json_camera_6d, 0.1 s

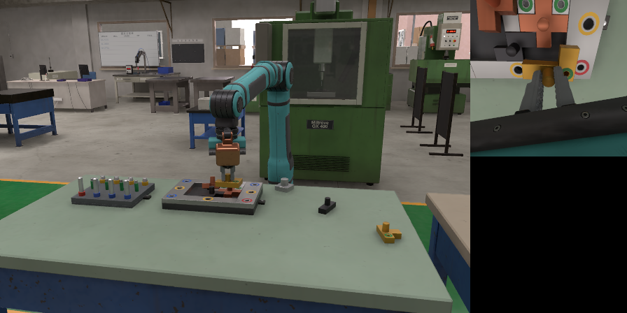R -22 61 1236, 2 97 25, 100 -3 3, 17. Camera 1331, -1 -97 -26
{"arm": {"position": [-0.022, 0.061, 1.236], "rotation": [-0.038, -0.253, 0.967, 0.999, -0.025, 0.033], "gripper": 0.017}}

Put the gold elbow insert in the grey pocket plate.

{"arm": {"position": [-0.030, 0.060, 1.246], "rotation": [-0.080, -0.250, 0.965, 0.997, -0.036, 0.074], "gripper": 0.011}}
